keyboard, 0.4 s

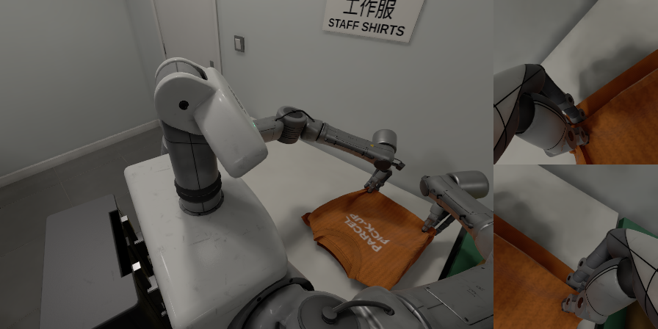R 614 703 510, -31 93 -19, 79 37 49, 3, tips 16 36 135, 25 54 136, 9 56 136, -11 51 131. L 500 704 697, -32 93 -19, -79 -37 -48, 0, tips 17 -39 135, 26 -54 136, 2 -54 135, -11 -50 131. Base. Camera 792, -1 63 78, 100 2 0

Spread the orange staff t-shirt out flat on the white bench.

R> d15 f6 w9 x3 L> d14 f6 w9 thumb 0 0 -1
